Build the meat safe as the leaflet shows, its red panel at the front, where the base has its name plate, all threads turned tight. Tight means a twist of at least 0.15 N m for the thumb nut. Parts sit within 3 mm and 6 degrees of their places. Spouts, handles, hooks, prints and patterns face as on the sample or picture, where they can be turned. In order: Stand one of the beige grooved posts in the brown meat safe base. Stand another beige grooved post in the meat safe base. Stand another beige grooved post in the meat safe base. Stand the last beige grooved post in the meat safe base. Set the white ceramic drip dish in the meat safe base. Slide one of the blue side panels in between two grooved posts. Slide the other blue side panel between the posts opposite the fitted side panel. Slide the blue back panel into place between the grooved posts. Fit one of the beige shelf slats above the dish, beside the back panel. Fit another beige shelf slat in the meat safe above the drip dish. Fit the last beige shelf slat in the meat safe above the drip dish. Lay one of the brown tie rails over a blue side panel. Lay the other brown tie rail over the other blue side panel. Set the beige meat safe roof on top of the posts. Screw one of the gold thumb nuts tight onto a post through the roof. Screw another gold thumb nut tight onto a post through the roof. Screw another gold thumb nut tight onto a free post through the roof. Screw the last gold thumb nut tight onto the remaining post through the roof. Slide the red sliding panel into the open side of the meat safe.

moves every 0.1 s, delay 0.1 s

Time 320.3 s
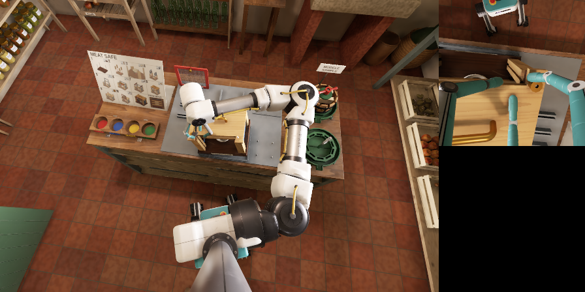C569 R475716347500600499409500542055t500477700i547524703m479515700e565646347

R500502497499422500500t500523492i457478491m532480488
R501500498499423501500t500539484i434465479m553466473
R500499498499427501500t500542480i438467474m550469469
R498499495499446501500t500531486i471483487m529481481
R502499494500468499500t500520493i485487494m523484487
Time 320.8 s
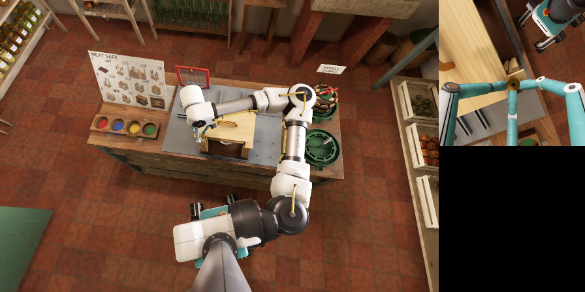C569 R476718346500600499418499443000t500497692i504507690m502501691e567650346

R504498495t500513498i494492500m515489494
R505499496500494499500t500507501i503497503m507494499
Rt500501503i511501505m499498502
Rt500494504i522506507m489503505
Ri522506506
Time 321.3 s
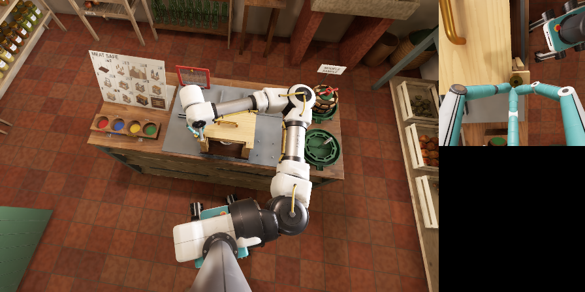C569 R477718346500600499436500423000t500494697i503508693m501502695e569650347

R504501495t500493501i519503506m487506503
R508501491499500500500t500493500i513501507m492505501
R512501487499502500500t500489500i521504508m490506500
R512501488499511499500i526506508
R510502490500520499500i532508508
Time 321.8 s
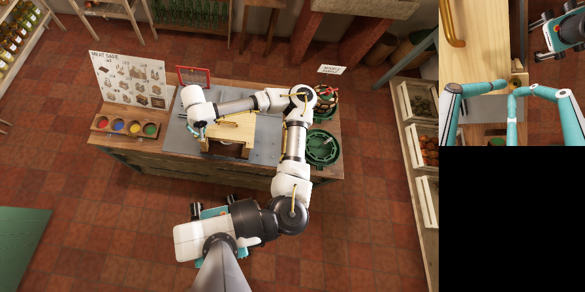C569 R478718346500600499436499423015t500484699i499509694m486508699e570650347

R507502493500519499500i538508509
Ri511499501
Ri495495498
Ri489495497
hold
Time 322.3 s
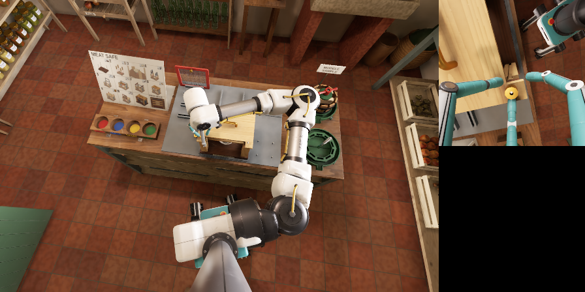C569 R480718344500600499422499437039t500477699i529514701m481511699e571651346

Ri496499499
Rt500503500i497499500m502499500
Rt500505500i493496500m504498500
Rt500505500i491495500m504498500
Rt500505500i496498500m504498500
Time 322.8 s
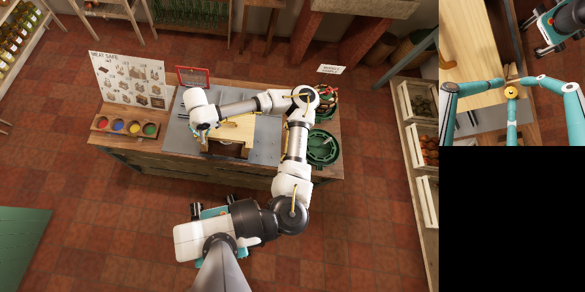C569 R479718344500600499422499437030t500479699i520511699m482511699e570650347

Rt500501500m501499500
Rt500509496i488493495m513492495
Rt500520492i475486488m526485488
Rt500514494i483490492m521488491
R499499498500501500500t500519493i478487490m527484488
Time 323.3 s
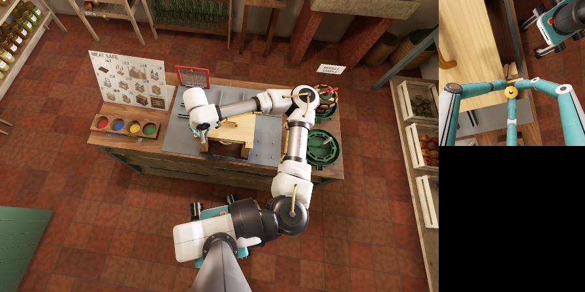C569 R479718344500600499422499437015t500486698i509506698m485509699e570651346

R499499499500508499500t500524490i472484485m534479483
R499499499500516499500t500527489i468482483m537477480
R499499499500525499500t500526489i469483483m535475481
R499498500500532500500t500527488i467482482m532471480
R499498500500536500500t500530486i464482479m533467478
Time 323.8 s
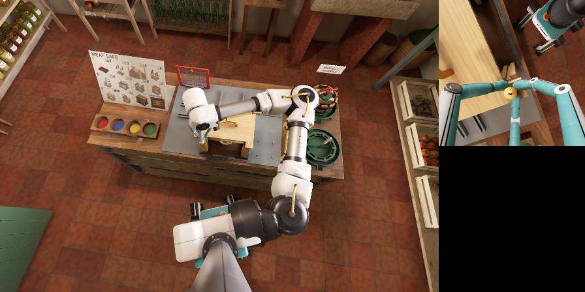C569 R479719344501600498412500452012t500487697i508503697m492513698e570651347

R500498501500538500500t500533485i460482476m534464475
R500498501501539500500t500534485i459483476m532462475
R500498501501539500500t500531486i461486478m525460478
R500497503501540499500t500529487i466484480m524474482e504494499
R500498504501540499500t500522492i474492488m512481491
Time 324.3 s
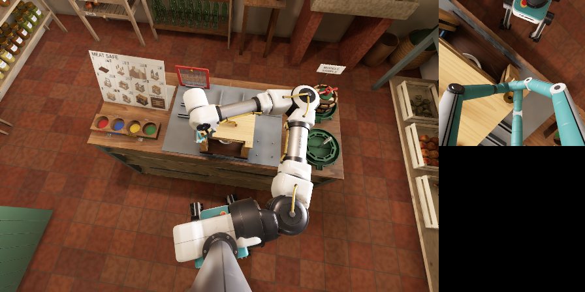C569 R479719343500600498400500501004t500493695i503494693m509506691e571651347

R500498504501540499500t500516495i479497493m503486496
R499498503501539500500t500510498i484501497m495490501
R499499504501539500500t500507499i488504499m491492503
R499499504501539500500t500505500i490506500m487494504
R500500504501540500500t500505500i492507501m485495505
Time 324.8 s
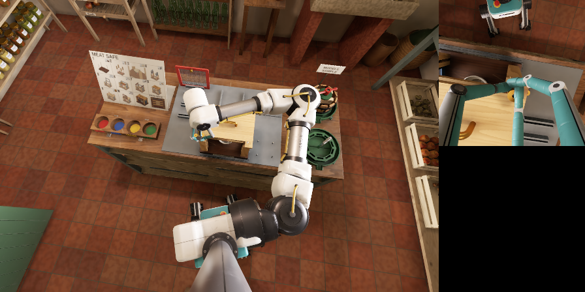C569 R479718344500600499411501546009t500493697i507492696m514505692e571649347

R500500505501540500500t500500499i497511501m481498505
R501500505501540500500t500495500i505513503m476504507
R501500506501538499500t500496500
R502500506501528499500t500498501e503495499
Rm472505509e503495499
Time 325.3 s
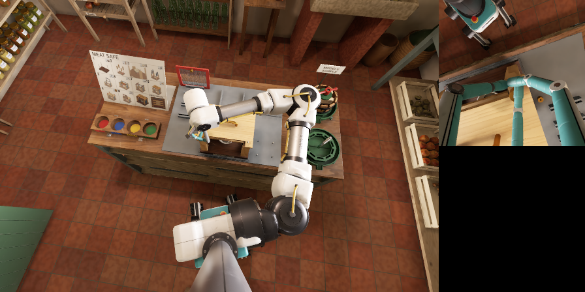C569 R479718344499600499450500586014t500487699i510492696m514504691e572649348

Rm467506510
Rm462507511
Ri501512503m457508511
Rm454513512
Ri496503500m450514512
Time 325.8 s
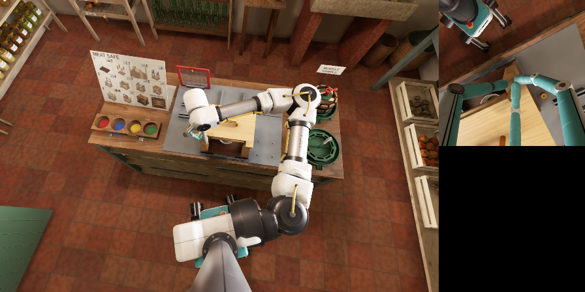C569 R479719344499600500458500591015t500486699i518502700m510501691e573648348

Ri495503499m446515512
R503500500500500500500i495502499m442516512
Ri496502499m439517512
Rm439517511
hold
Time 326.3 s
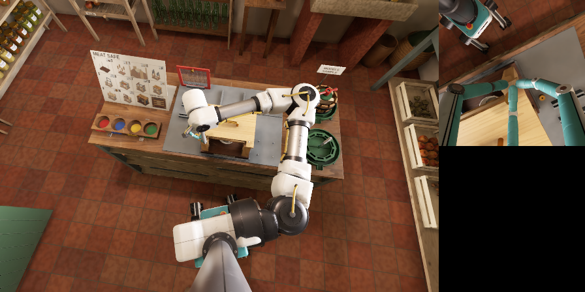C569 R478718343499600499457500590007t500486699i512507700m502501694e573648348

R509501505
R511502508500500499500t500497500i503501500m441517508
R517503514500498499500t500491500i507504500m437519506
R521504519501491499500i507504500m436519506
R521504518501474499500
R519504514501462499500m433520509
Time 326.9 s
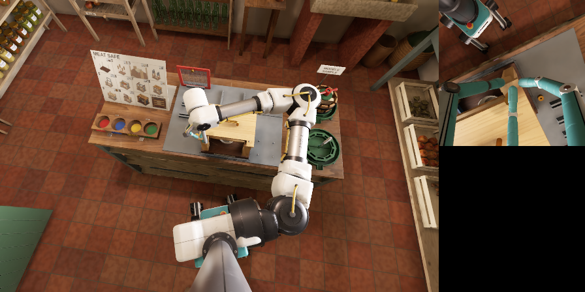C569 R480718345498600499454500589017t500479699i518510700m503500692e575649349

R516505511501468499500
R514506510501481499500m430518511
Rm429517511
Rm428516511
Rm428515510
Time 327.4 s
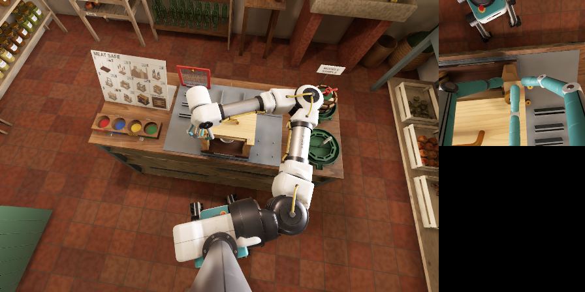C569 R481717347498600500426498568023t500477699i521512700m506502690e577649349

Rm427514510
Rt500504500m463506513
Rt500505500i500499500m477505510
R512507510t500505500m480505510
Rt500505500i497500499m477505510
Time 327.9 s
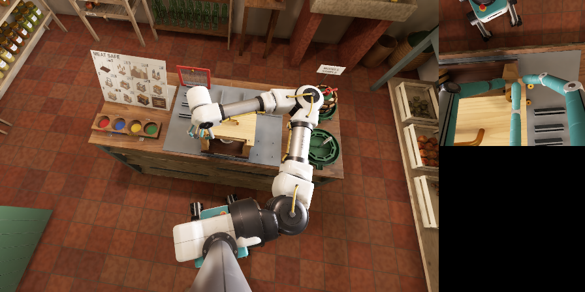C569 R482718347498600500425499567028t500482699i526512700m513501689e576650348

Rt500502499i492499498m481501509
Rt500512495i476490493m492494504
Rt500524489i458481484m506486495
Rt500534483i442473472m518479484
R507501506501503499500i441473471m519483484
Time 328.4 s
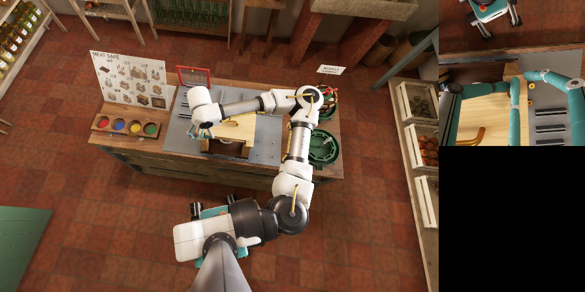C569 R481719346498600499426499567030t500490696i531512700m519491687e576650347

R508504509501509498500t500529485i443472472m510493492
R510508513500518497500t500520491i452472477m496502505
R512510514500526497500t500512495i461476483m488507510e503499499
R515510512499532496500t500478511i491496503m454526524
R517509512500536497500t500474513i489498504
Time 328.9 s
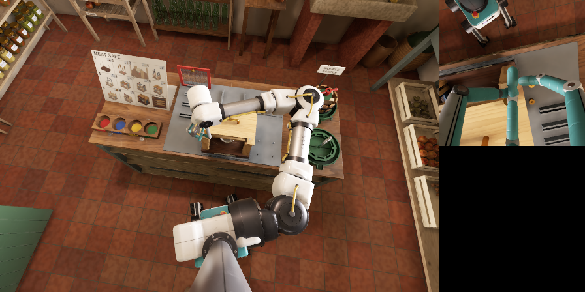C569 R481718348496600499439498579027t500505690i520506696m530485680e578650349

R517509512499537497500t500474511i488500503
R514505510500537498500t500488505i484499500m470514512
R511506507499537498500i480498497m465518514
R507507502499537498500t500499501i476496495m462521516
R506508501499537498500t500505499i471495493m459524516
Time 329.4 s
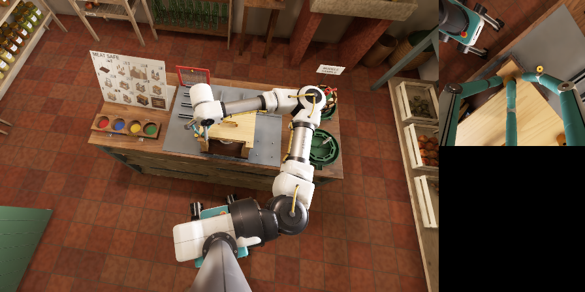C569 R482719349496600499483501599032t500474704i528510705m509494688e577650347

R505508500499538498500t500509497i467494490m456526516
R507509501499538497500t500510496i466494489m455530516e500501500
R505509502499538498500t500511496i503499499m452531516e499500500
R504510502498537498500t500513496i511501502m453531515
R503510502498537498500t500515495i512501502m453532514
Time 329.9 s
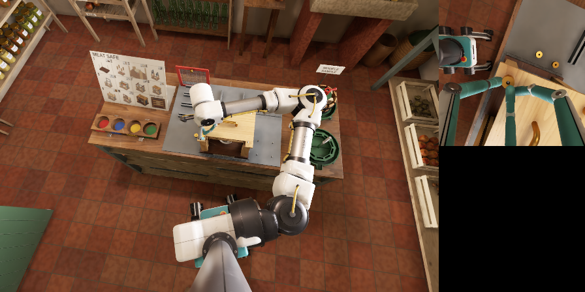C569 R482718349496600499532502595010t500477702i502507697m501497691e576649347

R502511503499537498500t500517495i507500502m453532514
R500507504499537499500t500517495m490507502
R500507504500538500500t500518495m495501503
R499500501500499500500t500520494m497496503
R497500502t500521494m499494503
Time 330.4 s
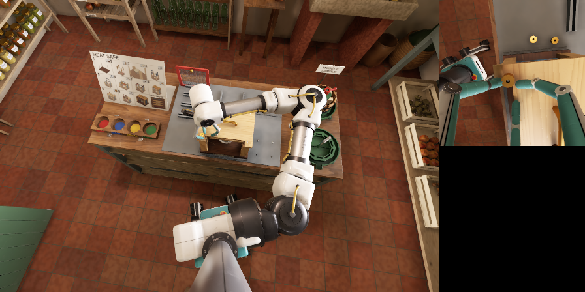C569 R482719348498600498571503570031t500479701i512507700m478522701e575649348

Rt500522493m501491501
Rt500522493m505489500
Rm508487499
R499499500500500500500t500522493m510487498
Rm510489497
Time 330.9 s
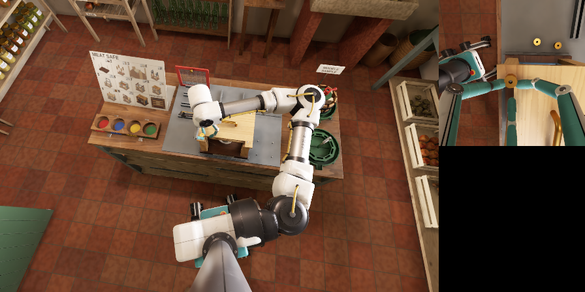C569 R482719346499600497560503580022t500485700i512508700m480509703e574649347

R500498501t500520493i500498499m506499498
hold
Ri500496499m501503499
Rt500516493i501496499m499502499
Rt500509495i506499499m494505500
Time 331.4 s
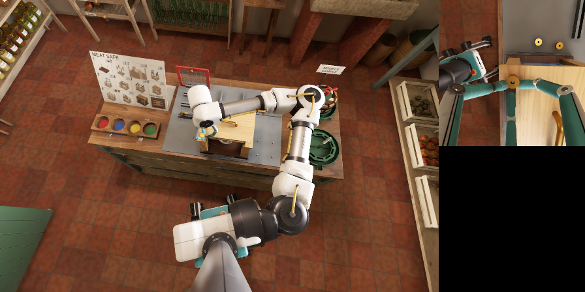C569 R482719345499600497560503580015t500488699i513510700m488506700e574649346

Rt500502495i511502499m490506500
Rt500500496i512502499m492505500
Rt500499498i507503500
Rt500499499i500502500
Rt500499500i498501501
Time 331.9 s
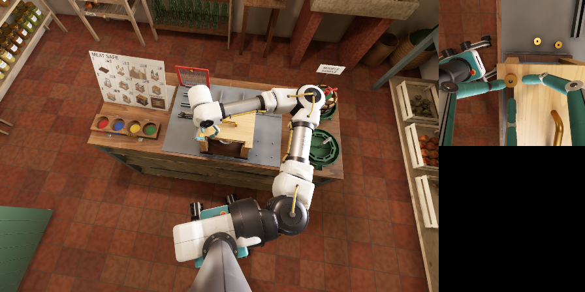C569 R482719346499600497560503580034t500482696i525512699m478512699e574649346

R497497501501496501500t500498501i498500501
R495497502502491501500t500497501
R493498502502483501500t500497501i499500500
R491499500502476501500t500497501
R490500499502471500500t500498502
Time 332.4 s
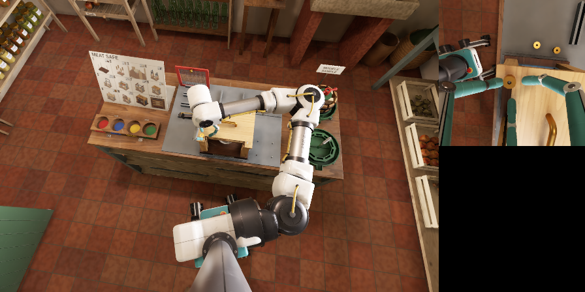C569 R481718346498600498551502586036t500477698i522513700m478512699e574649346

R490500498502470500500
R492500498502477499500t500499501
R495500498
hold
R499500499500498500500
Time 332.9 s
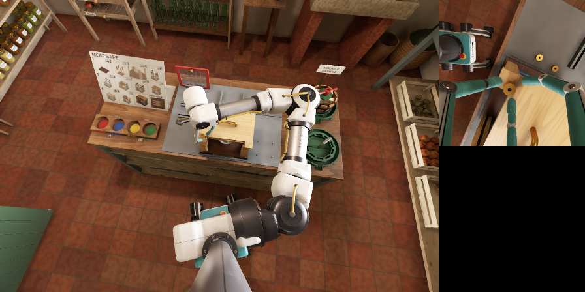C569 R478718346499600500522500598038t500475700i522513700m478512699e570649347

hold
R499499499
hold
R500498497500501500500
R500498496
R500498496
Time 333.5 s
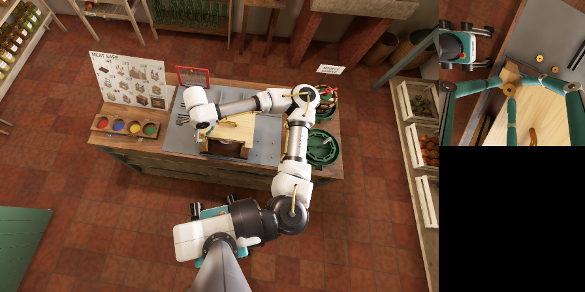C569 R478719346499600500521500598038t500475700i522513700m478512699e570649347

hold
hold
hold
Rt500505500i495498500m504498500
Rt500511500i491495500m509495500
Rt500505499i494497499m506497499
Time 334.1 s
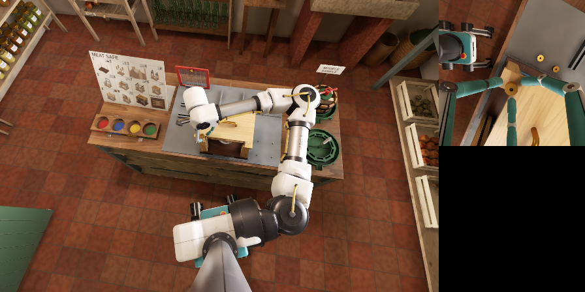C569 R478718346499600500522500598032t500478700i519511700m480511699e571649347

Rt500518493i478487491m522487491
Rt500531486i462478480m538478480
Rt500542479i451472468m549472468
R500498499500502500500t500540480i452473469m548473469
R500498499500504500500t500539481i453473470
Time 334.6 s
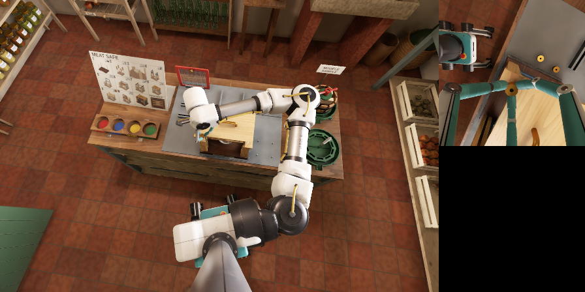C569 R478719345499600500522500598014t500486697i511506697m488507697e571649347

R501498499500507500500m549472469
R500498499500508500500
R500498499500509500500
R500498499500509500500
R500498499500509500500i452476470
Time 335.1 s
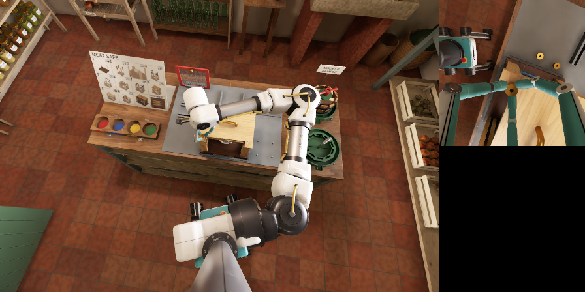C569 R479719345499600500531501595014t500487697i512505697m489508697e571649347

R500498499500509500500t500532486i458480476m541474475
R500498499500508500500t500528489i462484480m535476480
Rt500532486i457482476m539473476
Rt500536483i452480471m544470471
Rt500538482i450479469m546469469
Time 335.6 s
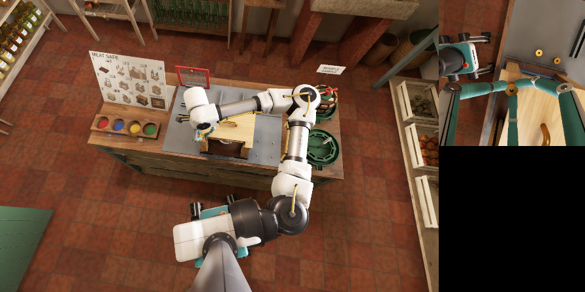C569 R479719345499600500540501591014t500486697i512504697m490508697e571649347

hold
Ri449480469m545468469
hold
R500498499500501500500t500533485i454484474m540470474
R500498499500504500500t500530488i457486478m536472478
R500498499500507500500t500527489i460488480m533474480
R500498499500508500500t500525490i462490482m530475482
R500498499500509500500t500524491i463492483m529475483e502496499
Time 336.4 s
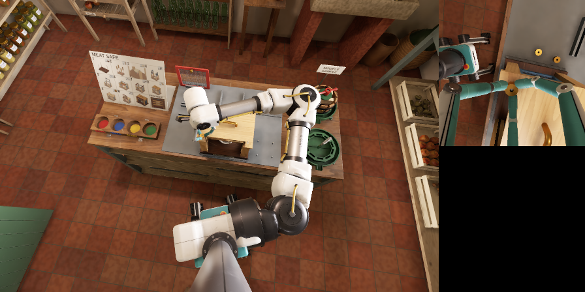C569 R479718345499600500544501590014t500486697i512504697m489508697e571650347

R500498499500509500500t500523492i464493484m527475484
R500498499500508500500i464494485m526475485
Rt500522492i464495485
Rm525475485
Rt500521492i465496485m525474485
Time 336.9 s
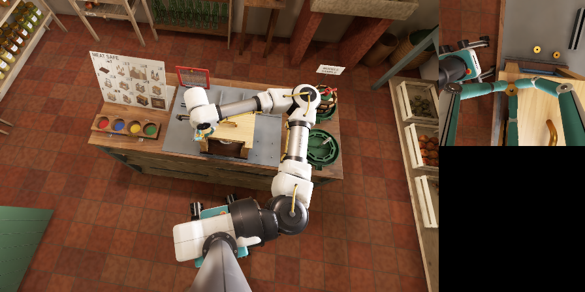C569 R479719346498600500553501585014t500486697i512504698m489509698e571649347

Ri465497485
Rm524474485
hold
R500499499500502499500t500520493i465498486m524473485
R500499499500504499500
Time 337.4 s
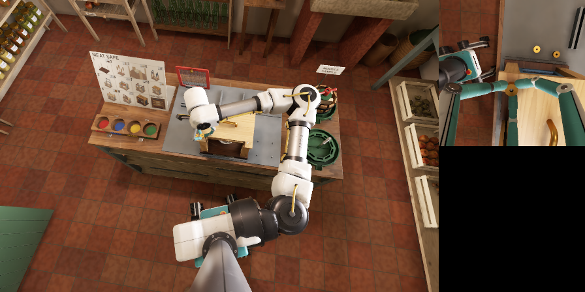C569 R479719346498600500553501585014t500486697i512505698m489509698e572649347

R500499499500506500500
R500498499500507500500i464499486m523473486
R500498499500506500500
Ri464500486m524472485
hold
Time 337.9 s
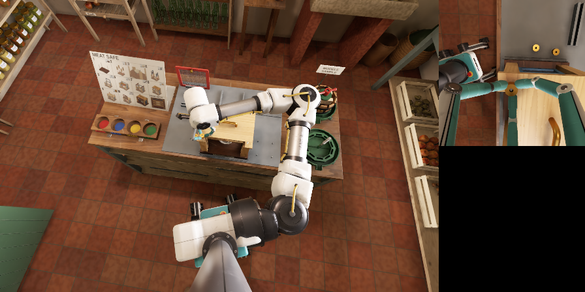C569 R479719346498600500558501582014t500486697i512505698m489508698e571649347

Rt500523491i491478492m522475485
R498499501t500524491i501481498m529495489
Rt500519494i508488503m518505496
Rt500514496i509493503m514507498
R500500500500500500500t500512497i511493503m511508499
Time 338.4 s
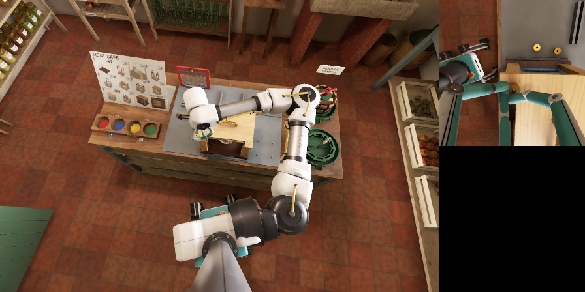C569 R479719345499600499560501580013t500490697i485504689m494489693e571649347

Rt500513497i509492503m513507499
Rt500514496m513507498
Ri507492503m514506498
Rt500515495i504494502m513502497
Rt500511496i508495503m510505498
R500501501t500499499i520501506m498512502
Rt500487501i532508508m486519504
Rt500483501i535510509m481522505
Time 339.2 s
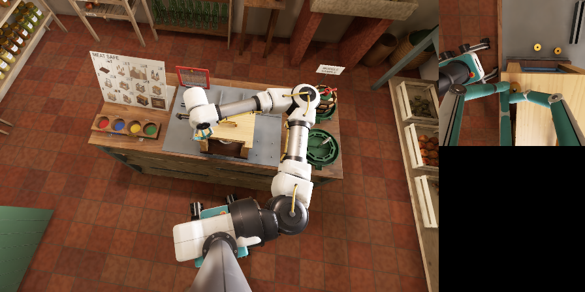C569 R478719345499600499560502580012t500490698i486505691m494490695e571649348

Rt500486501i539511510m484520504
Rt500495501i540515511m495509501
Ri542514510m500503500
Rt500501500i541513509
Ri541513509
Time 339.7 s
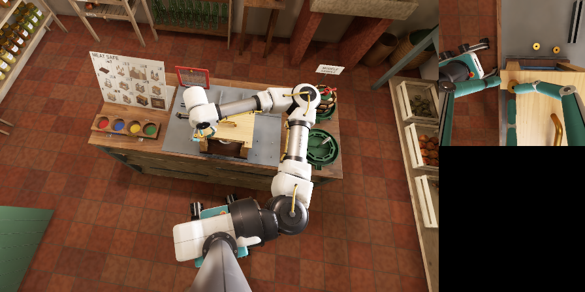C569 R478718346499600500560501580031t500473700i508508693m477514700e570649348

Ri541513509
Rt500501500i542513509m501499500
Ri542514509
Ri542513508
Ri542513508
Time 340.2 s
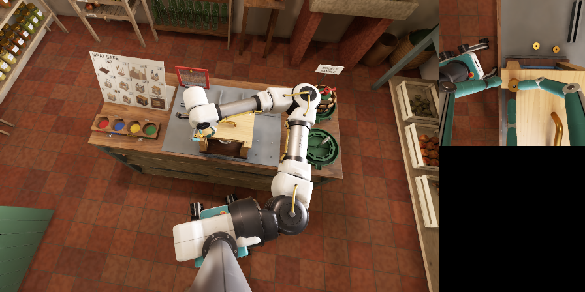C569 R478717346498600500560501580033t500475700i514510695m478513700e569648348

Ri484495498
Ri471491497
Ri473492497
R501498497
R501498497501500500500
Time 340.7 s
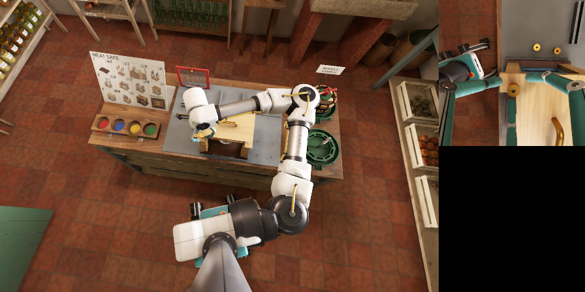C569 R478719345499600499560501580043t500475700i530515701m478513700e570649347

hold
hold
hold
R499498499t500501500i499499500
R499492499t500503499i496498499m503498499
R499485501500498500500t500511497i487492496m513492496
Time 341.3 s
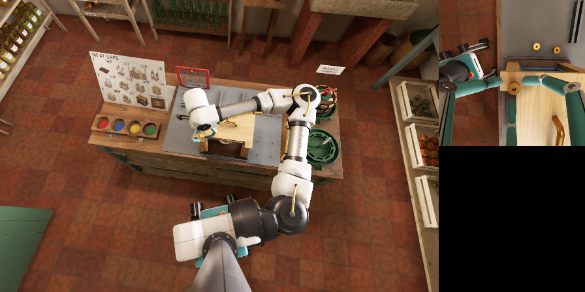C569 R479719345499600500560501580038t500475700i522513700m478513700e571649347

R496479506500488500500t500502499i497498499m503498499
R491477512500475500500t500497501i502501501m498501501
R485483521501459499500i506504502
R479491529501446499500t500498501i503502501
R476500534501437499500
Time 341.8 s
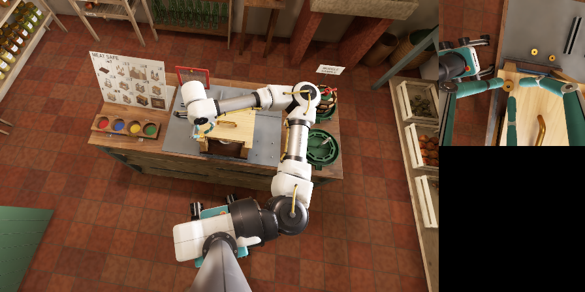C569 R476712348499600500541501591031t500477699i519511699m481511699e569646347

R475506536501433499500e475507505
R476512536501432499500e474509505
R477520534501435499500e475512504
R482539526500450500500e481523503
R488558516500468500500e489532501
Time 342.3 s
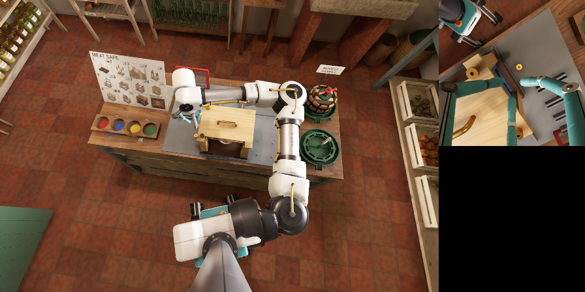C569 R468715362500600500457500590032t500477699i520511699m481511699e558649349

R494574507e496540499
R498579502501493500500e500542497
R499577499e499541496
R502571498e500538495
R507563497t500494501e506534495
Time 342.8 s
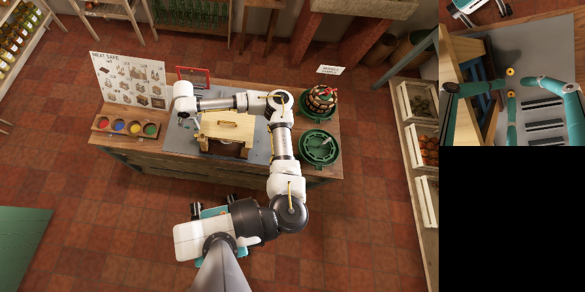C569 R464740367501600499434501575029t500482698i520511699m481511699e553662350

R509545499t500495501
R503521499t500499500
hold
Rt500501500
hold
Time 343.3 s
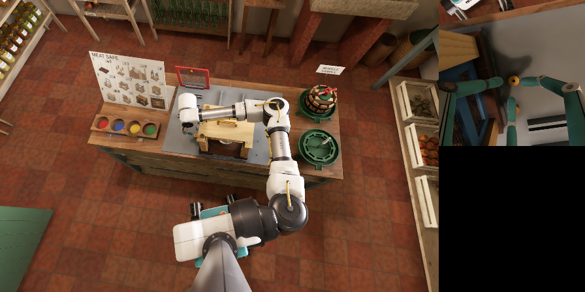C569 R465757366500600500433501574033t500476699i520511699m481511699e554671348

R498499498
hold
Re503506501
R499503499
R498509499
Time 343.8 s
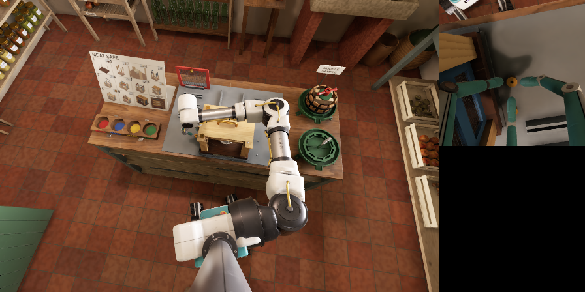C569 R465757366500600500433500574032t500477700i520511699m481511699e554671348

R497515499
R497521499
R498521498
R500519499
R500511499
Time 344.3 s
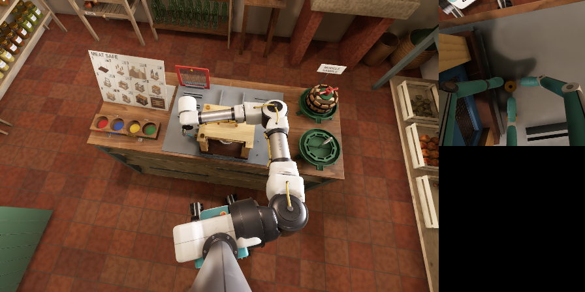C569 R464761366500600500433500574032t500477700i520511699m481511699e553674347

hold
hold
R499500499
hold
hold
hold
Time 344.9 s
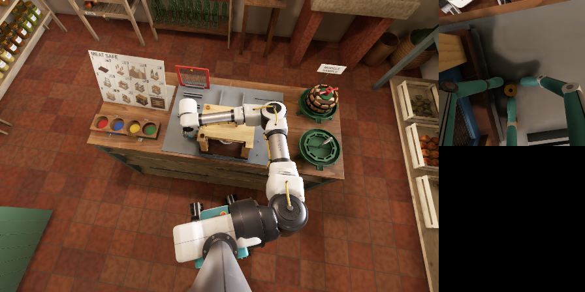C569 R465764366500600500433500574032t500477700i520511699m481511699e553675346

hold
R498500500
hold
R498500500
R498500500
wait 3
Rt500503500i498499500m502499501
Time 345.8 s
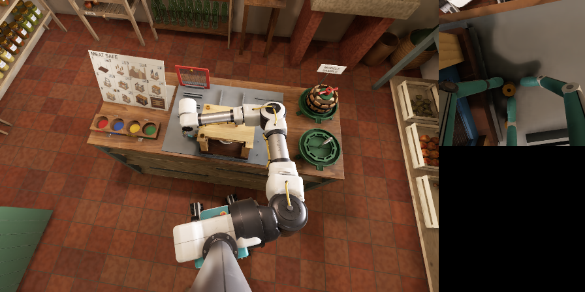C569 R464765366500600500433500574032t500477700i520511699m481511699e552676346

Rt500506500i496498500m503498501
Ri496498500m504498500
Rt500506500i496498500m505497500
Ri496498500m505497500
Rt500504499i496498499m504498499
Rt500507497i492495497m509495496
